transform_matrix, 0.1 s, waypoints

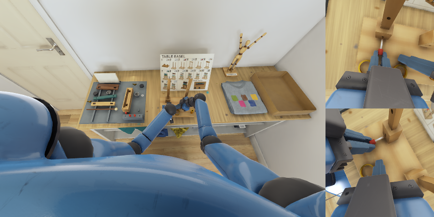R 566 2 780, 6 59 -80, 100 -7 3, 0. L 545 69 780, 53 13 -84, 22 -97 -1, 13. Base. Camera 84 13 1593, 48 10 -87, 21 -98 0
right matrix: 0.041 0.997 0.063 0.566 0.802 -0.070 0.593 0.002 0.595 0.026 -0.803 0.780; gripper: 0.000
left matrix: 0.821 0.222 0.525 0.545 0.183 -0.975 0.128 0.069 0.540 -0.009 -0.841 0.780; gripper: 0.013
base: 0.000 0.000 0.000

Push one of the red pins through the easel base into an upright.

right matrix: 0.065 0.997 0.045 0.563 0.809 -0.079 0.583 0.002 0.585 -0.001 -0.811 0.765
left matrix: 0.801 0.232 0.552 0.568 0.190 -0.973 0.133 0.074 0.568 -0.002 -0.823 0.778; gripper: 0.000
base: 0.000 0.001 0.000
